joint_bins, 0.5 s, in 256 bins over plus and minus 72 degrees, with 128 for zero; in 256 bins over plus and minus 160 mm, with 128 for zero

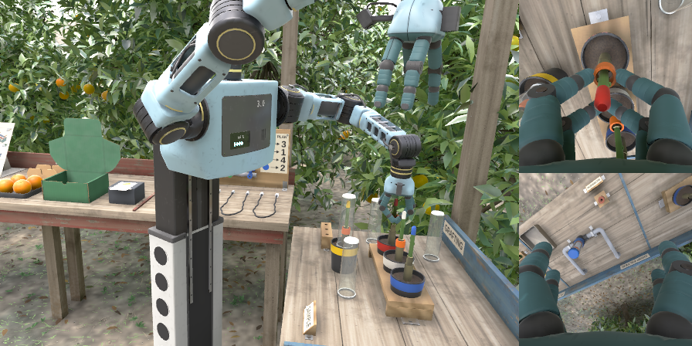R joints 132 9 -125 35 135 -110 -69, 558 -173 555, 0 0 -100, 0 100 0, 112, tips 19 -66 131, 19 66 131, -19 66 131, -19 -66 131. L joints 75 79 -91 114 -102 81 55, 397 365 169, -4 8 -100, 95 31 -1, 18, tips 19 16 130, 19 -18 130, -19 -5 127, -19 6 127. Torso joints 777. Base. Camera 744 -789 592, -58 78 -25, 80 60 3

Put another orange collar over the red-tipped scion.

128 128 128 128 128 128 128 255 128 128 128 128 128 128 128 128 128 128 128 128 127 128 128 128 128 127 128 8 128 129 129 128 129 128 128 128 128 128 128 128 128 128 128 128
